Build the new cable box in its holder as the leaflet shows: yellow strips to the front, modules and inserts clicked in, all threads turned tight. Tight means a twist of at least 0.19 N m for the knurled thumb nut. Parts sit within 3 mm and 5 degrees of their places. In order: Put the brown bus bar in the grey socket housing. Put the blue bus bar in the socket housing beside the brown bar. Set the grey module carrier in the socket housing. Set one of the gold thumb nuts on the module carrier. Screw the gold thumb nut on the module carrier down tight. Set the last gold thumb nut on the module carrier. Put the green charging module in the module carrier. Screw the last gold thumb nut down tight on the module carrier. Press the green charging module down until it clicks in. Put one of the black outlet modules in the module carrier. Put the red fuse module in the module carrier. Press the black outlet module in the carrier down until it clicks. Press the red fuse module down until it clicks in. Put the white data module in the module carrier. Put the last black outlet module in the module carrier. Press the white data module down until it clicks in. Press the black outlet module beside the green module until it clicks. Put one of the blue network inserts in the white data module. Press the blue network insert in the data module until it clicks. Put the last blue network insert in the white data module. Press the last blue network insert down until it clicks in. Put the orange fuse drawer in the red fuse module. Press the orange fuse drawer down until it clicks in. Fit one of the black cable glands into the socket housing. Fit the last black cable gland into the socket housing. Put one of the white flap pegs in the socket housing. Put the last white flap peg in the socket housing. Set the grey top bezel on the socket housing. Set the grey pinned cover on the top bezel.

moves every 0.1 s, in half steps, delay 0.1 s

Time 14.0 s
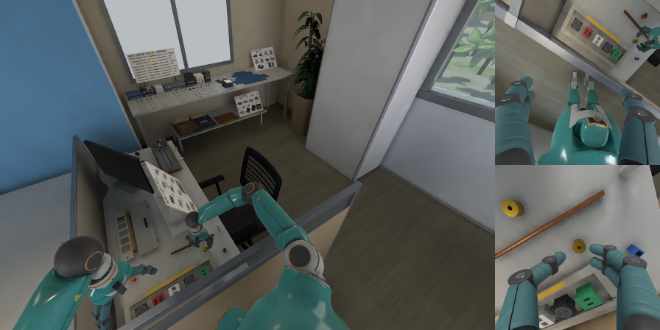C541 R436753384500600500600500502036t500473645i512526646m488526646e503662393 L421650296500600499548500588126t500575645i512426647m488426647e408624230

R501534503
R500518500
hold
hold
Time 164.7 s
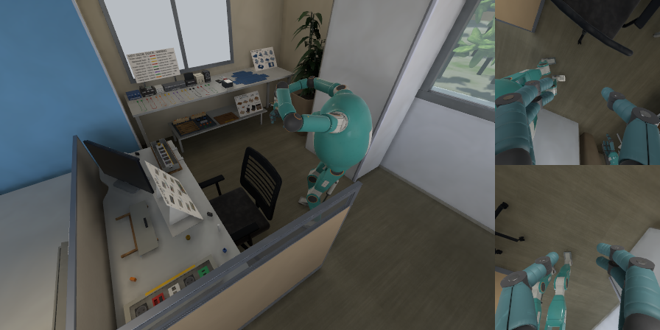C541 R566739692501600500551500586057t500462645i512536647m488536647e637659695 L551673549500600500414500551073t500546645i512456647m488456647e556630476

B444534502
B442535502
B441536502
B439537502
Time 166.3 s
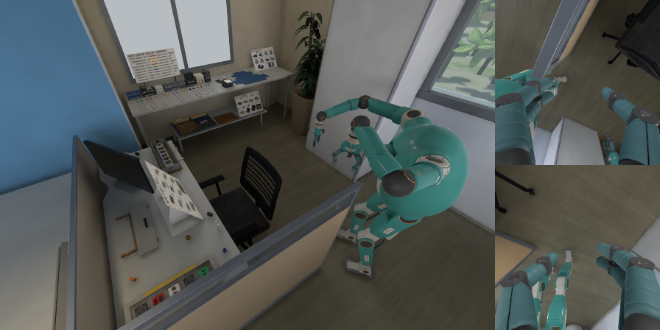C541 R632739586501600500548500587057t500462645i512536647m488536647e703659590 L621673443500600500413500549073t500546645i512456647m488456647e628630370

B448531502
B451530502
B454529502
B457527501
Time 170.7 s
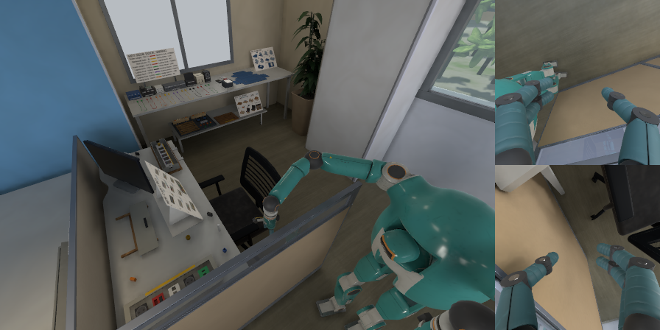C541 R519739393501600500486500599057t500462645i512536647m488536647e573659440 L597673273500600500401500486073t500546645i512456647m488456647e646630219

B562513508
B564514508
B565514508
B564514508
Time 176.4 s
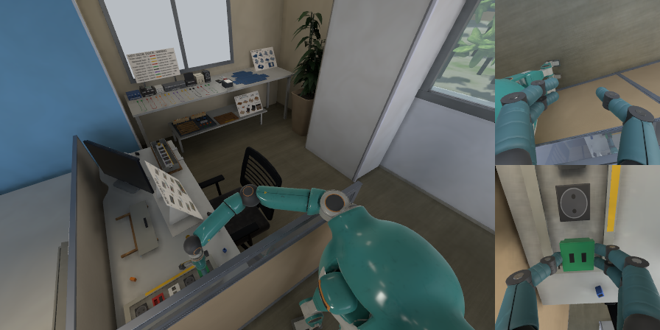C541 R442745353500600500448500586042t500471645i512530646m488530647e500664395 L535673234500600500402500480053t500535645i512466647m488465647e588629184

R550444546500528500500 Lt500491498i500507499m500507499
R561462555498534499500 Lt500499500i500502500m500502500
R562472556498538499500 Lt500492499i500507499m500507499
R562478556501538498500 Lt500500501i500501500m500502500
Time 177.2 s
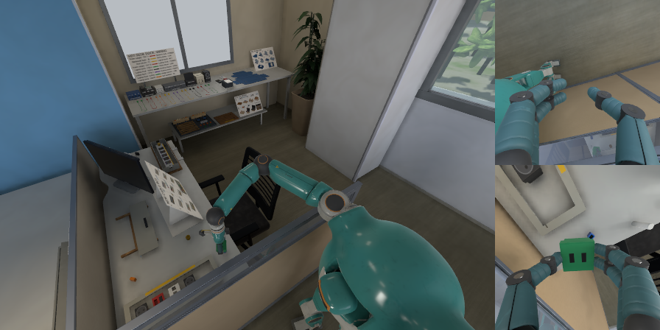C541 R466727373499600499495500600042t500471645i512530646m488530647e516647424 L535673234500600500402500480031t500524645i512476646m488476646e588630184

R563478554501538498500 Li500499500m500499500
R562478553498536499500 L500500500
R561478555498536499500
R562476556501538498500
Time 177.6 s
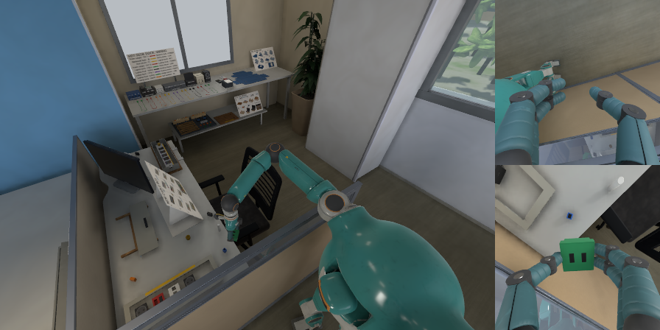C541 R479722385499600499523501597042t500471645i512530646m488530647e530640435 L535673234500600500402500480036t500527646i512474647m488474647e588630184

R563478554501538498500
R561478555500538500500
R561476555500536500500
R563476554501536498500
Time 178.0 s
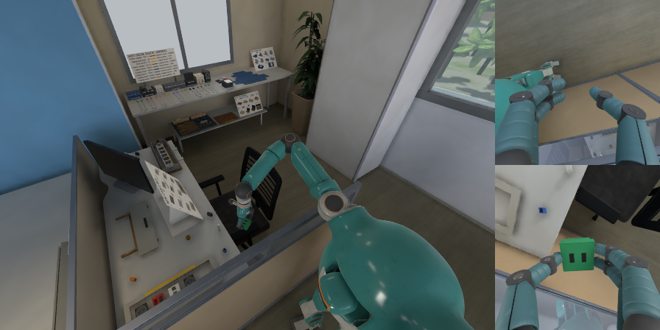C541 R493717397499600500551501586042t500471645i512530646m488530647e547633443 L535673234500600500402500480036t500527646i512474647m488474647e588630184

R560480552501536498500
R549484543498530499500
R534488529498520499500e551490505
R517494515501510498500
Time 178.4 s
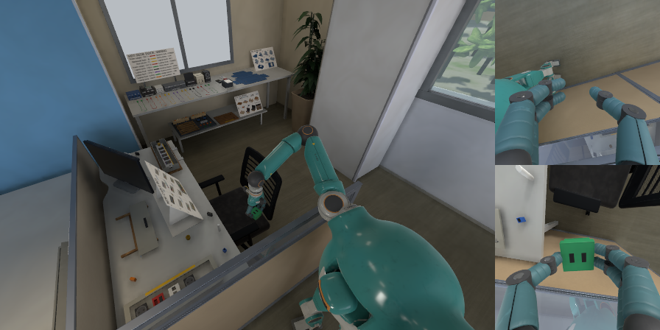C541 R506713408499600500571501570042t500471645i512530646m488530647e565626445 L535673234500600500402500480036t500527646i512474647m488474647e588630184

R504498505
hold
hold
hold
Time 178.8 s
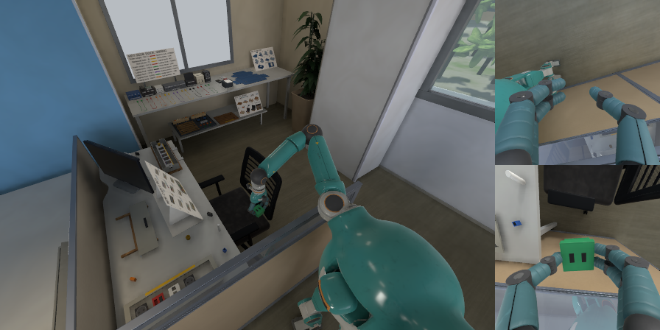C541 R509712410500600500574500567042t500471645i512530646m488530647e568626445 L535673234500600500402500480036t500527646i512474647m488474647e588630184

B497499494
B491498484
B485497472
B479496461
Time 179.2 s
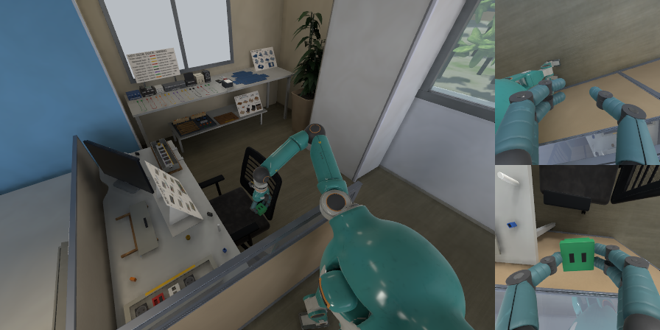C541 R513712414500600500576500564042t500471645i512530646m488530647e573626447 L534673237500600500401500483036t500527646i512474647m488474647e587630185

B474494451
B469494442
B465494435
B463493430
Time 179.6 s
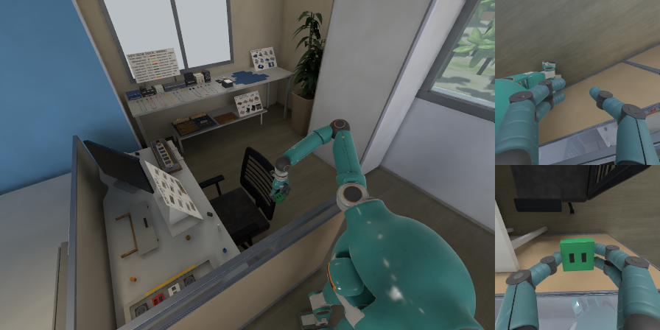C541 R541712433500600500586500551042t500471645i512530646m488530647e602626455 L534673255500600500400500499036t500527646i512474647m488474647e578630194

B461493427
B460493425
B460493424
B461493426
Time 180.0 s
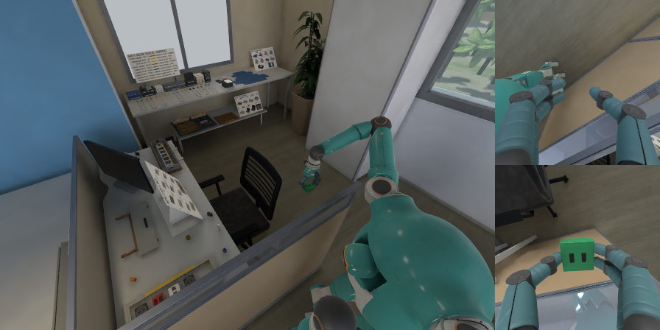C541 R586712451500600500595500530042t500471645i512530646m488530647e649626459 L538673280500600500402500522036t500527646i512474647m488474647e567630210

B463493430
B465494434
B469494441
B473495449
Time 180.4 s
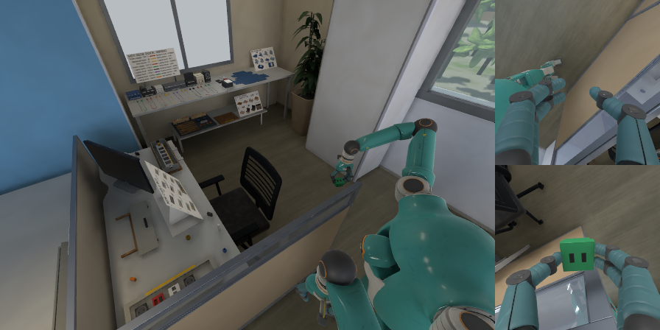C541 R631712458500600500600500509042t500471645i512530646m488530647e695626452 L547673301500600499409500542036t500527646i512474647m488474647e560630227

B478496459
B484496469
B490497481
B496499492
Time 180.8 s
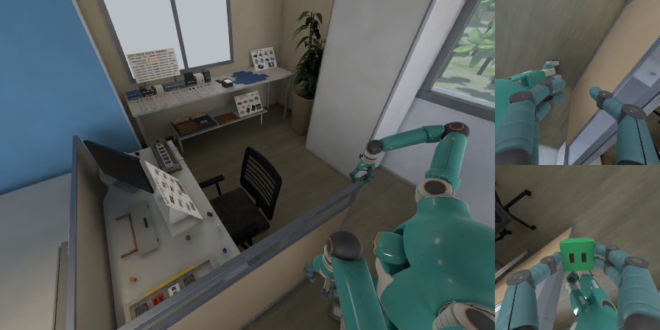C541 R655712458499600500600501498042t500471645i512530646m488530647e721626443 L554673311500600500415500552036t500527646i512474647m488474647e557630238

B500502496
B502505492
R498498499 B502508486
B503512479
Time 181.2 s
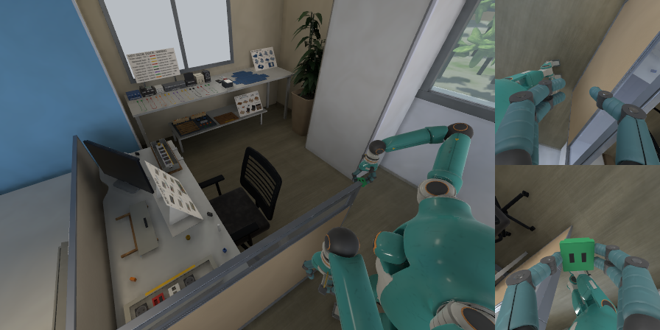C541 R657712457500600500600500495042t500471645i512530646m488530647e724626441 L553673313500600500416500554036t500527646i512474647m488474647e556630240

B504515473
B506518468
B507521463
B508524458
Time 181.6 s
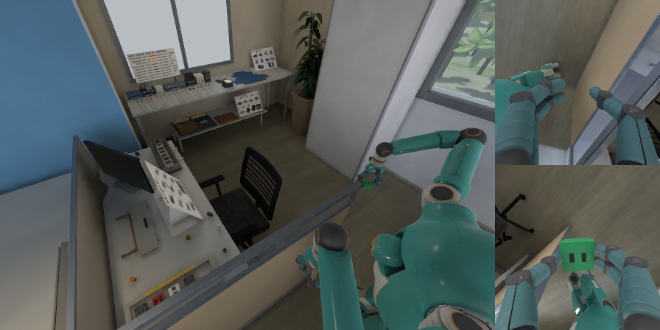C541 R664712452500600500599500487042t500471645i512530646m488530647e728626430 L547673317500600500421500561036t500527646i512474647m488474647e545630243

B509527453
B509529449
B510531445
B511533441
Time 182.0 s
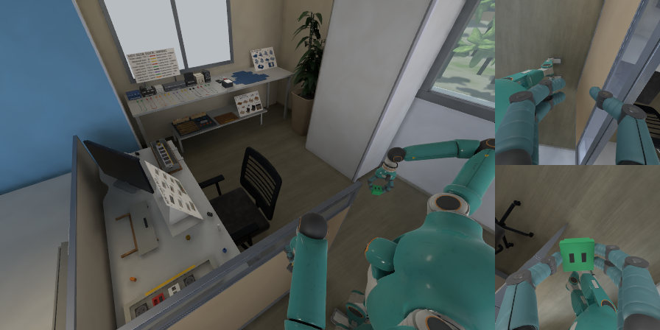C541 R673712440500600500596500472042t500471645i512530646m488530647e734626411 L538673325500600500431500573036t500527646i512474647m488474647e525630252

B512534439
B513535437
B513536436
B513537435
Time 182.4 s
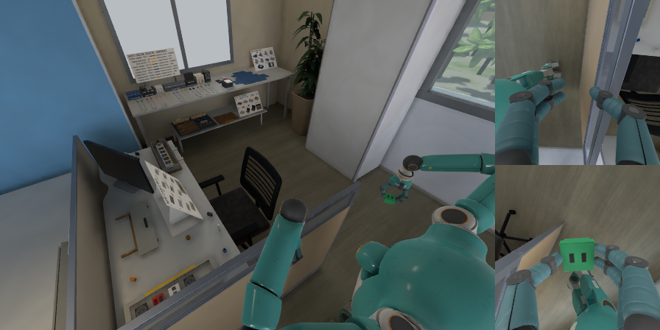C541 R683712425500600500589500454042t500471645i512530646m488530647e737626385 L528673337500600500446500584036t500527646i512474647m488474647e502630268

B513538434
B513537435
B513537434
B512536436
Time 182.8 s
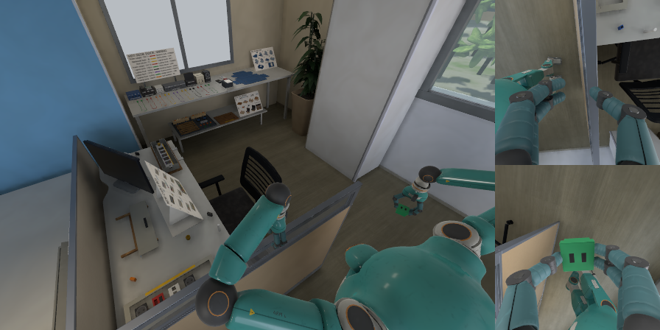C541 R689712406500600500578500437042t500471645i512530646m488530647e734626356 L519673352500600500465500594036t500527646i512474647m488474647e480630289

B512534439
B512533441
B511532444
B510530447
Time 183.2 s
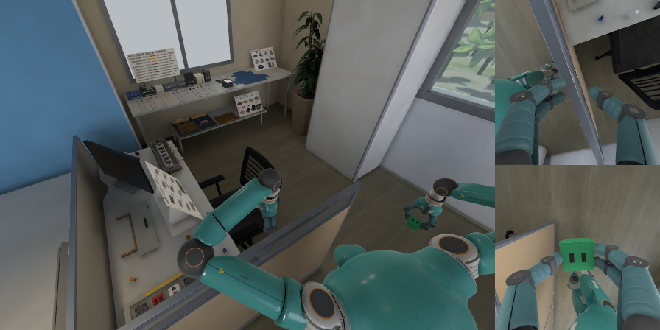C541 R692712388500600500564500424042t500471645i512530646m488530647e726626330 L515673367500600500483500599036t500527646i512474647m488474647e464630313

B509528450
B508525455
B507523460
B506520465
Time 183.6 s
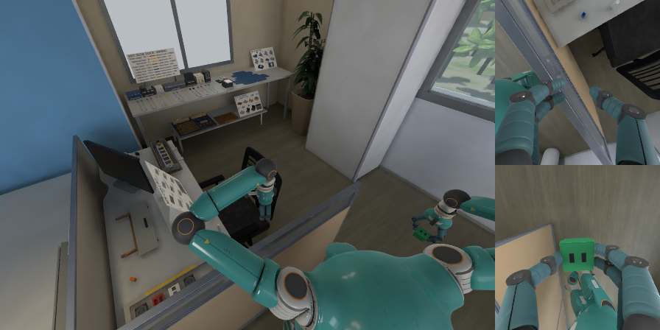C541 R691712374500600500552500415042t500471645i512530646m488530647e716626310 L513673379500600500498500600036t500527646i512474647m488474647e455630334

B506517470
B504513477
B503510482
B502507488
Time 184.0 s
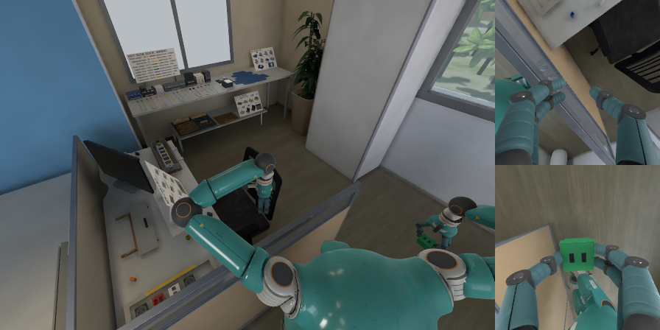C541 R690712366500600500545500411042t500471645i512530646m488530647e709626299 L513673386500600500506500600036t500527646i512474647m488474647e451630348

hold
hold
hold
hold
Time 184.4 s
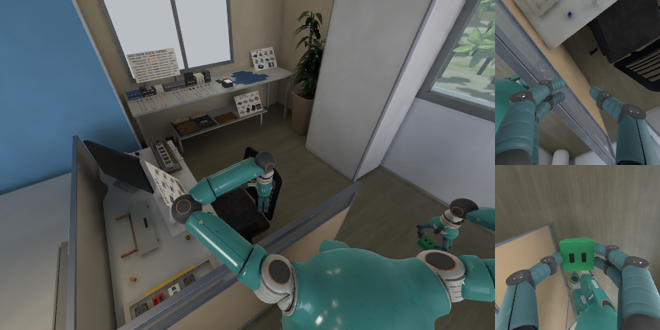C541 R690712364500600500544500410042t500471645i512530646m488530647e707626297 L513673387500600500508500600036t500527646i512474647m488474647e450630351

hold
L476514502500484500500
L452530502500466500500
L432542504500450500500
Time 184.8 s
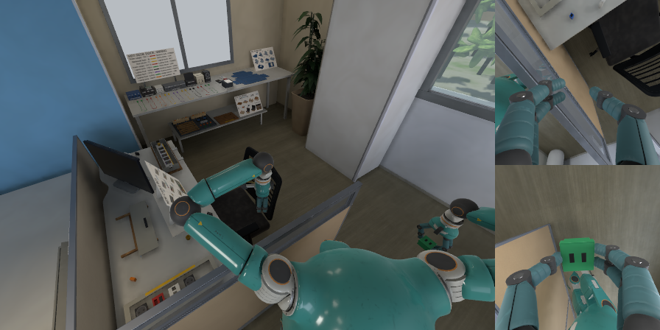C541 R690712364500600500544500410042t500471645i512530646m488530647e707626297 L510675388500600500499500600036t500527646i512474647m488474647e449630349

L420550506500440500500
L414554507500436500500
L413554509500436500500
L414554512500436500500
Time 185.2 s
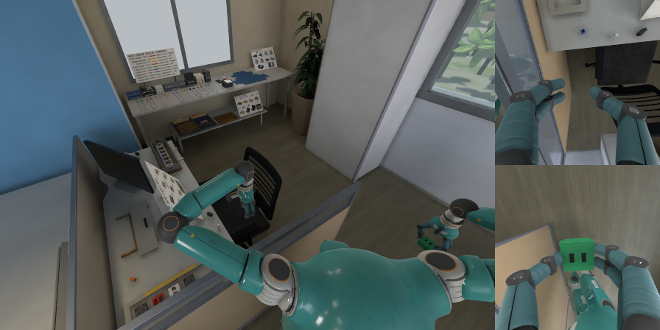C541 R690712364500600500544500410042t500471645i512530646m488530647e707626297 L493686389500600499455500589036t500527646i512474647m488474647e442633337

L414556512502436501500
L412556511502436501500
L414554512502436501500
L414556512500436500500
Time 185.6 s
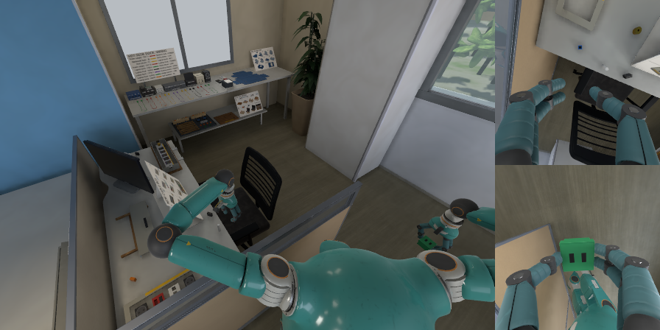C541 R690712364500600500544500410042t500471645i512530646m488530647e707626297 L474698392500600499418500557036t500527646i512474647m488474647e438634327

L412556511500436500500
L413554509502436501500
L415554510502436501500
L414556512502436501500
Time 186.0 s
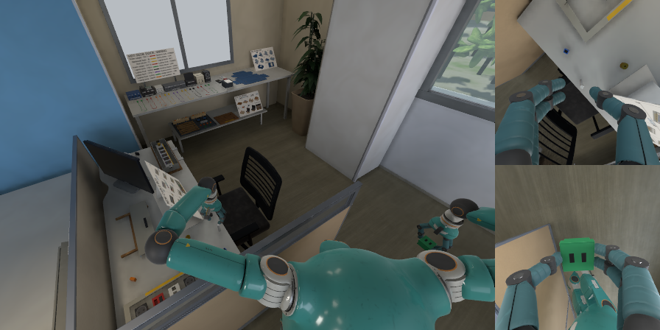C541 R690712364500600500544500410042t500471645i512530646m488530647e707626297 L454711395500600500401500510036t500527646i512474647m488474647e437636324

L416556513502438501500
Rt500528490i500476492m500476492 L414556512502436501500e500514516
L415556510502436501500
L417552511502438501500
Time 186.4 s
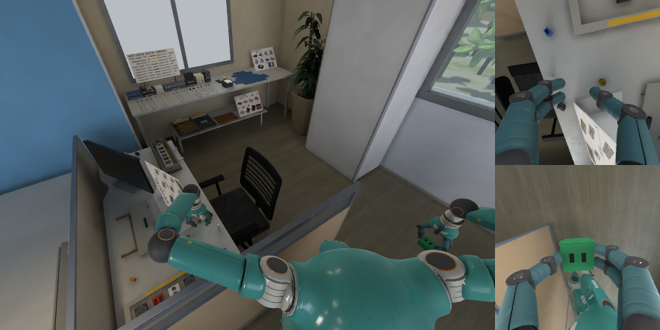C541 R690712364500600500544500410042t500471645i512529646m488529647e707626297 L435723398500600500408500462036t500527646i512474647m488474647e437640326

L415556510500436500500
L414556512500436500500
L419556510502442501500
L440562506501456503500
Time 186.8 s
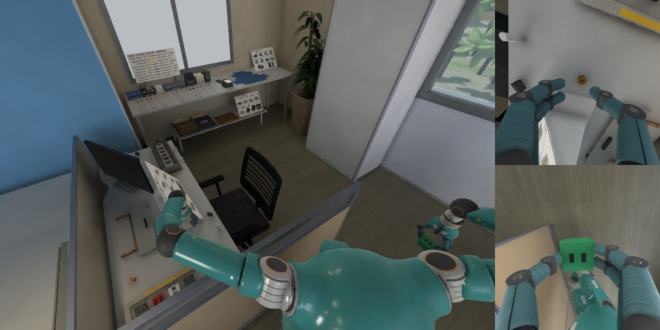C541 R690712364500600500544500410042t500471645i512529646m488529646e707626297 L417736401501600500436500423036t500527646i512474647m488474647e438648334

L463564504501472503500
L484554504502486501500
L495538501
L500520500
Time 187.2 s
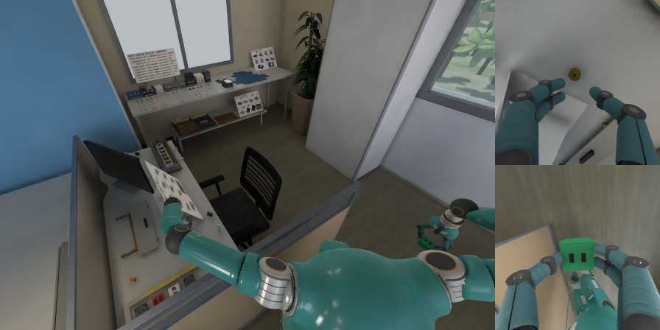C541 R690712364500600500544500410042t500471645i512529646m488529646e707626297 L409748402500600500452500412036t500527646i512474647m488474647e440658341

hold
hold
hold
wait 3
L510524499
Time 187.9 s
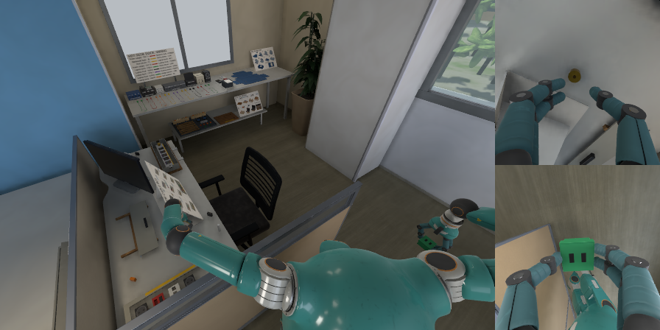C541 R690712364500600500544500410042t500471645i512529646m488529646e707626297 L409750401500600500452500412036t500527646i512474647m488474647e440659341

L519548500
L514550499
L504536500
L501520498
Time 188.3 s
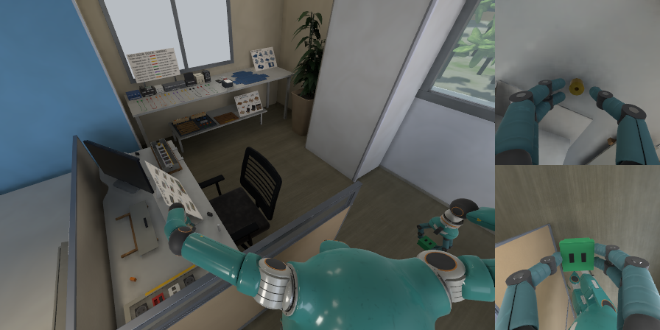C541 R690712364500600500544500410042t500471645i512529646m488529646e707626297 L412758401500600500452500412036t500527646i512474647m488474647e441663342

L500506500
hold
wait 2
Lt500495500i500506500m500505500
hold
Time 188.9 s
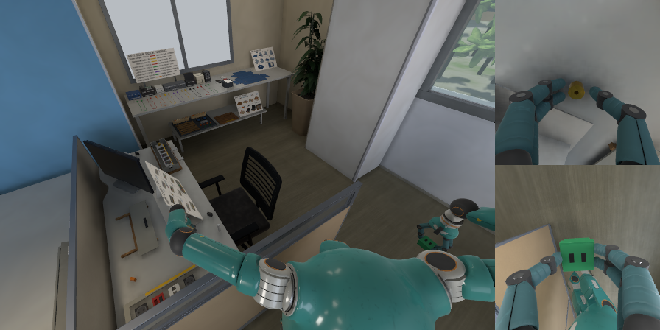C541 R690712364500600500544500410042t500471645i512529646m488529646e707626297 L412760401500600500452500412036t500527646i512474647m488474647e441665343

Lt500495500m500505500
Lt500495500i500506500m500505500
Lt500495500i500506500m500505500
Lt500495500i500506500m500505500
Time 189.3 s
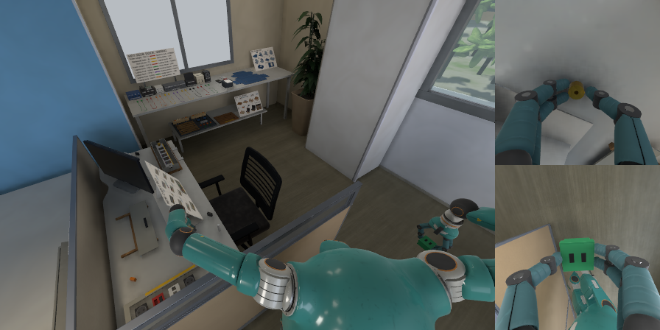C541 R690712364500600500544500410042t500471645i512529646m488529646e707626297 L412760401500600500452500412022t500520646i512481647m488480647e441665343

Lt500495500i500506500m500505500
Lt500499500i500501500m500506500
Lt500496499i500503499m500503499
Lt500490496i500508497m500507497
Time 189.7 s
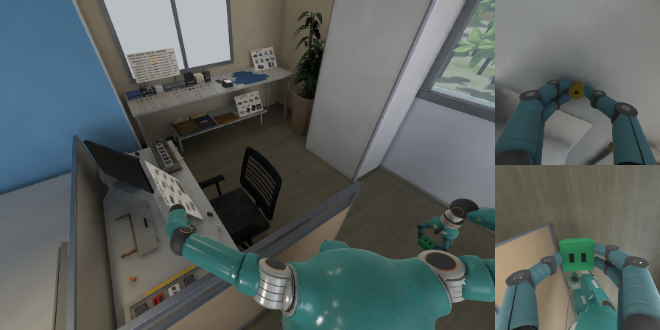C541 R690712364500600500544500410042t500471645i512529646m488529646e707626297 L412760401500600500452500412017t500518646i512484647m488484648e441665343

Lt500484493i500512495m500510495
Lt500488495i500509497m500508497
Lt500488495i500510496m500509497
hold
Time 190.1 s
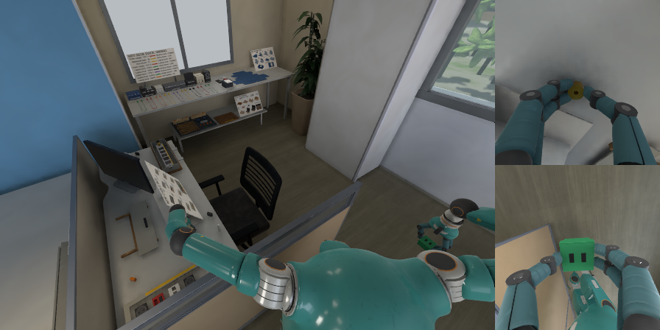C541 R690712364500600500544500410042t500471645i512529646m488529646e707626297 L412760401500600500452500412014t500516645i512486647m488484647e441665343

hold
L500474500
L500446500
L502422501500502500500
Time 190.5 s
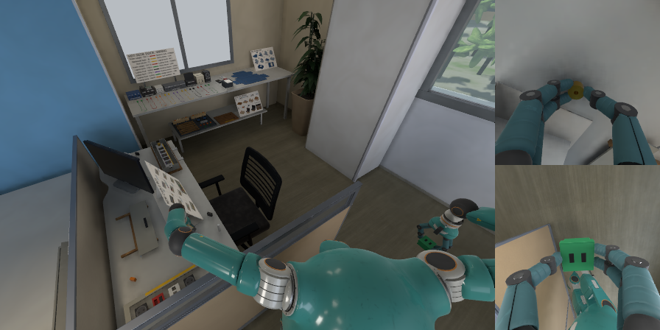C541 R690712364500600500544500410042t500471645i512529646m488529646e707626297 L412756401500600500452500412014t500516645i512486647m488484647e441663342

L513414501500508500500
L542430508500518500500t500487495m500510496
L571458517498528499500i500511496
L587482522498534499500
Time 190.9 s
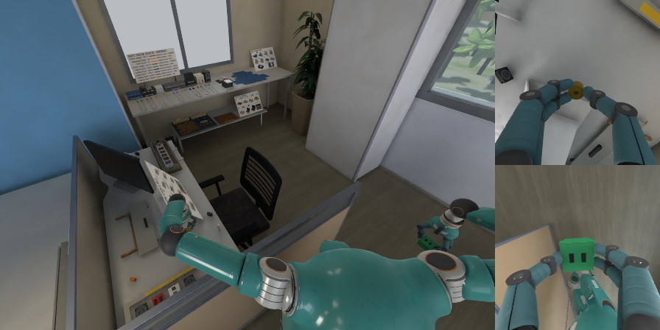C541 R690712364500600500544500410042t500471645i512529646m488529646e707626297 L419741402500600500443500418014t500516645i512486647m488485646e438652337

L587494522500536500500t500486494
L587500519500538500500e506490513
L587500519500538500500
L587500519499538497500
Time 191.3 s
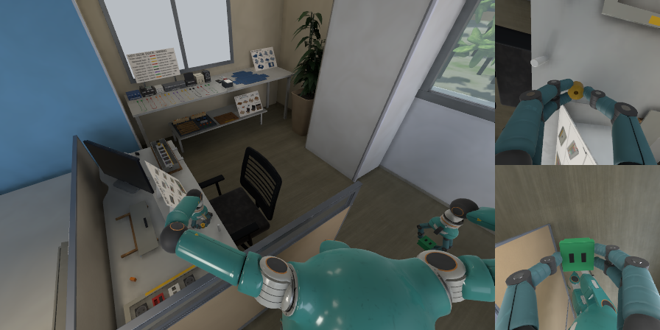C541 R690712364500600500544500410042t500471645i512529646m488529646e707626297 L438739406500600500423500437014t500516645i512486647m488485646e439649338

L587502519499538497500
L587500519500536500500
L585500518500536500500
L587500519500538500500
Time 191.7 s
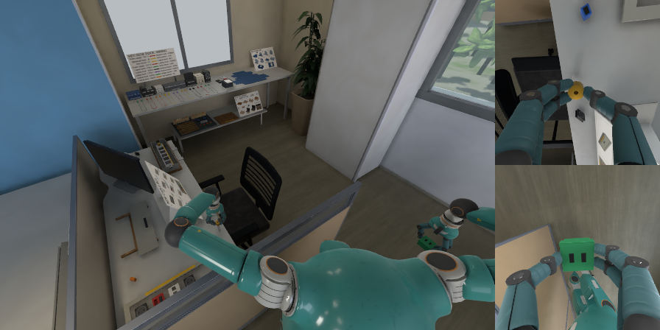C541 R690712364500600500544500410042t500471645i512529646m488529646e707626297 L457739410500600500408500461014t500516645i512486647m488485646e441650343

L588500520500538500500
L588500520500538500500
L587500519500536500500
L588500517498536499500e529506545
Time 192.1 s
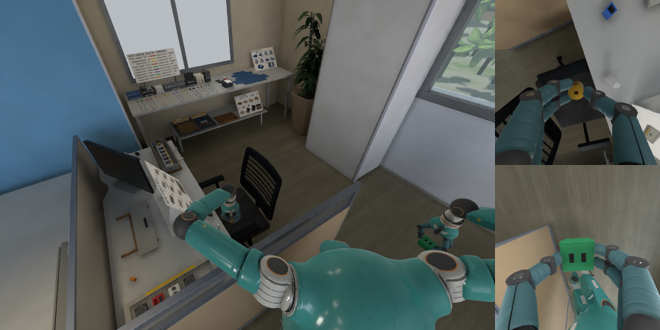C541 R690712364500600500544500410042t500471645i512529646m488529646e707626297 L477739414500600500401500490014t500516645i512486647m488485646e445652350

L585500518498536499500
L587500519500538500500
L585500518500536500500
L568498515500528500500
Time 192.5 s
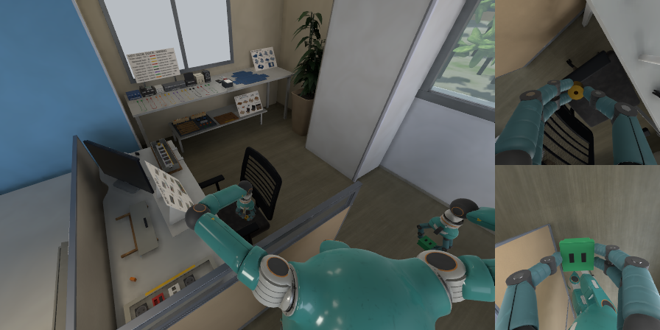C541 R690712364500600500544500410042t500471645i512529646m488529646e707626297 L496739418500600500402500519014t500516645i512486647m488485646e452655361

L548498510501522498500
L525500505
hold
L500500500500500500500
